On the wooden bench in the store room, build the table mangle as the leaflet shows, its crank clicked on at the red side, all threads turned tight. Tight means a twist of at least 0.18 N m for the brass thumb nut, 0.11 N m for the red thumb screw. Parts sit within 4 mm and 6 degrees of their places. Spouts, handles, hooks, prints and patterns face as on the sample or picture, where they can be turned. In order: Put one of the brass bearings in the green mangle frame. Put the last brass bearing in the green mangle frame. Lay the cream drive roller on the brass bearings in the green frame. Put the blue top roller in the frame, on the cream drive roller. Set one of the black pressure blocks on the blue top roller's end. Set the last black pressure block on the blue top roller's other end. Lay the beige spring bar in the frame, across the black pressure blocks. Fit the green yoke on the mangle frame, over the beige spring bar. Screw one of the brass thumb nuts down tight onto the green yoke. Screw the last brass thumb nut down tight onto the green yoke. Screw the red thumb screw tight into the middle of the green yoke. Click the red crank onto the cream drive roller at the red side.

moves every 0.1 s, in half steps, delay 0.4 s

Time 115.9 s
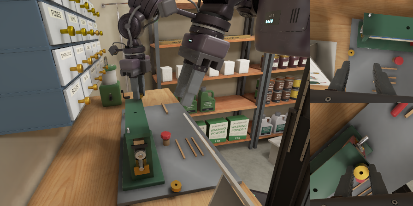C522 R485552388500600500543500590025e535449439 L514537336466594499485496599040e580460279

R502498502500594500500
R502498502498608500500
R502498502498608500500
R502498504500608500500
R502498504500608500500
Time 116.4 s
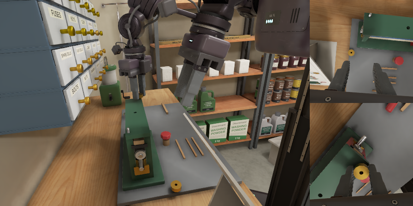C522 R485552388500600500572500570025e534452440 L514537336466594499485496599040e580460279

R502498504500608500500
R502498504500608500500
R502498504500608500500e496520500
R502498504500608500500e498510496
R502498502500608500500e501502494
